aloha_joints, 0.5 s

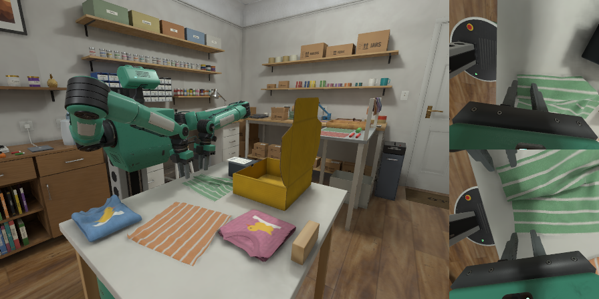R joints 116 18 -110 126 -78 61 11, 383 11 47, 1 11 -99, 100 1 1, 27. L joints 108 49 -105 139 97 -73 -2, 369 149 45, -1 -12 -99, 100 0 -1, 27. Torso joints 473. Base. Camera 1094 -590 401, -60 76 -25, 78 62 0
[1.885, 0.847, -1.835, 2.430, 1.696, -1.280, -0.028, 0.25, 2.022, 0.307, -1.920, 2.191, -1.357, 1.063, 0.197, 0.24, 0.473, 0.000, 0.000, 0.000]

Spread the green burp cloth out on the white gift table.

[1.868, 0.844, -1.844, 2.428, 1.673, -1.269, -0.025, 0.25, 2.009, 0.298, -1.932, 2.194, -1.380, 1.052, 0.212, 0.24, 0.473, 0.000, 0.000, 0.000]
